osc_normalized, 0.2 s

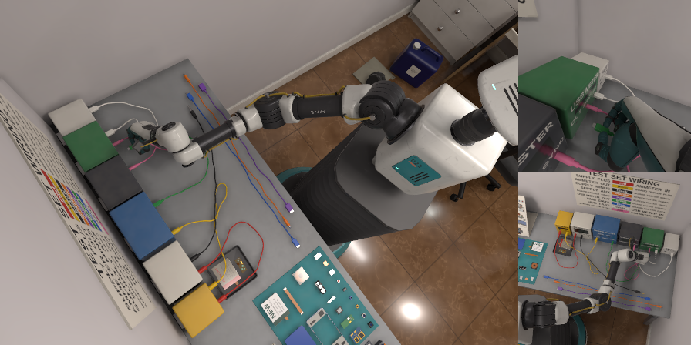R 442 -704 42, 41 -10 -90, -25 -97 -1, 3, tips 19 34 106, 18 58 108, 6 46 63, -10 43 55, -22 42 50. Base. Camera 623 -277 1118, -34 -5 -94, -61 77 18

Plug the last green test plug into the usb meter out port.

[0.103, -0.028, -0.033, -0.004, 0.002, -0.019, 1.00, 0.003, 0.034, -0.016, 0.010, -0.036, -0.020, 0.000, 0.000, 0.000, 0.000, 0.000, 0.000, 0.000, 0.000, 0.000, 0.000, 0.000, 0.000]
